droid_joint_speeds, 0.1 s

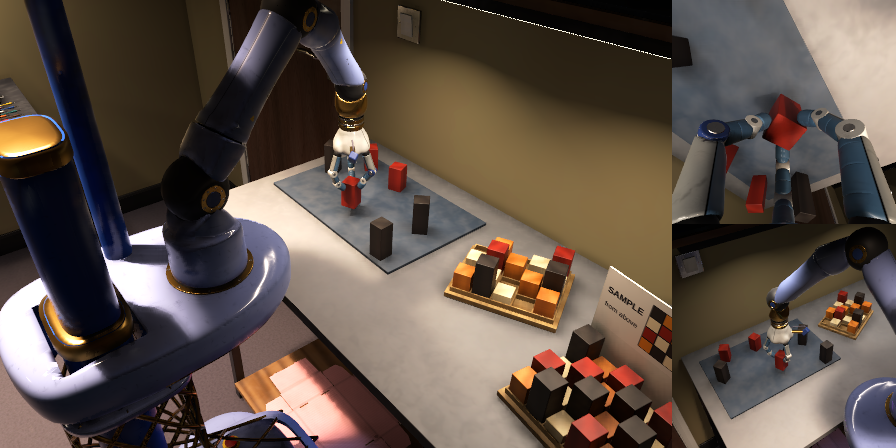R joints -8 39 14 100 -13 43 -86, 514 153 103, 0 0 -100, -42 91 0, 37, tips 0 -25 145, 24 12 146, -25 12 146. Torso joints 567. Base. Camera -239 -808 817, 49 67 -57, 80 -60 -2

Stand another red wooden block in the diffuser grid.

[0.48, -0.20, 0.04, 0.10, 0.04, 0.11, -0.46, 0.85, 0.000, 0.000, 0.000, 0.000, 0.000, 0.000, 0.000, 0.000, 0.000, 0.000, 0.000, 0.000, 0.00]
